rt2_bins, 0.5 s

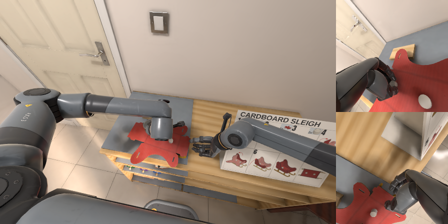R 410 -60 99, 14 87 -47, -7 -46 -88, 29, tips 17 24 124, 26 69 125, 6 70 125, -13 40 66. L 437 130 89, -1 -1 -100, -73 -68 1, 13, tips 16 -31 123, 25 -59 124, 6 -61 125, -13 -42 57. Base. Head 10 50. Camera 126 13 649, 63 11 -77, 17 -99 0

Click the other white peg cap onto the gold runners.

0 128 128 128 128 128 128 178 128 128 128 128 128 128 128 128 128 128 128 128 128 128 124 128 128 128 254 128 128 128 128 128 128 128 128 128 128 128 128 128 128 128 128 128
